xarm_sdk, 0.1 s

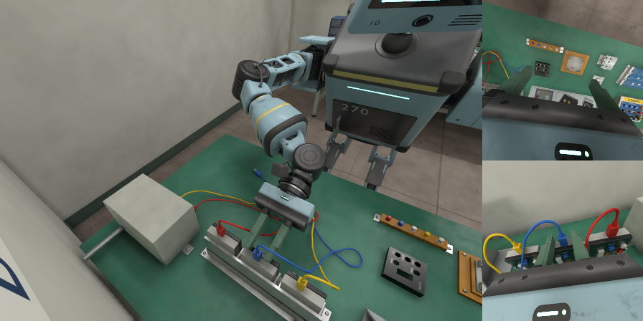R 758 -56 130, 94 -1 -34, -1 -100 0, 34. L 442 289 286, 0 0 -100, 0 100 0, 110. Base. Camera 936 49 536, -60 -46 -66, -58 81 -4
right.set_servo_cartesian([758.5, -55.8, 129.7, 179.9, -70.1, -0.4])
right.set_gripper_position(260)
left.set_servo_cartesian([442.4, 289.2, 286.4, 180.0, 0.1, -180.0])
left.set_gripper_position(850)
base.move(0.0, 0.0, 0.0)

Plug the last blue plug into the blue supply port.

right.set_servo_cartesian([754.3, -55.8, 130.7, 180.1, -70.0, -0.5])
left.set_servo_cartesian([442.6, 289.2, 286.0, 180.0, 0.0, -180.0])
base.move(0.2, 0.0, 0.0)
